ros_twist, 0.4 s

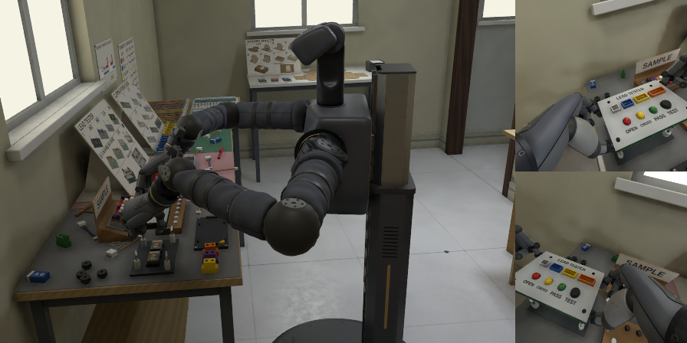R 513 126 127, -10 41 -91, 97 23 0, 30, tips 15 16 125, 15 78 126, 6 43 75, -10 40 66, -22 39 60. L 475 297 127, 8 -41 -91, -98 -21 0, 30, tips 15 -16 125, 15 -78 126, 6 -44 74, -10 -40 66, -22 -39 60. Base. Camera 35 1300 659, 15 -92 -35, -99 -15 -4

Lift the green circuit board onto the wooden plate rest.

right_twist: {linear: {x: 0.001, y: 0.000, z: 0.062}, angular: {x: 0.00, y: 0.00, z: 0.00}}
right_gripper: {position: 0.030}
right_thumb: {thumb_x: 0.000, thumb_y: 0.000, thumb_z: 0.000}
right_index: {index_x: 0.000, index_y: 0.000, index_z: 0.000}
right_middle: {middle_x: 0.000, middle_y: 0.000, middle_z: 0.000}
right_ring: {ring_x: 0.000, ring_y: 0.000, ring_z: 0.000}
right_little: {little_x: 0.000, little_y: 0.000, little_z: 0.000}
left_twist: {linear: {x: 0.001, y: -0.001, z: 0.063}, angular: {x: 0.00, y: 0.00, z: 0.00}}
left_gripper: {position: 0.031}
left_thumb: {thumb_x: 0.000, thumb_y: 0.000, thumb_z: 0.000}
left_index: {index_x: 0.000, index_y: 0.000, index_z: 0.000}
left_middle: {middle_x: 0.000, middle_y: 0.000, middle_z: 0.000}
left_ring: {ring_x: 0.000, ring_y: 0.000, ring_z: 0.000}
left_little: {little_x: 0.000, little_y: 0.000, little_z: 0.000}
cmd_vel: {linear: {x: 0.000, y: 0.000}, angular: {z: 0.000}}
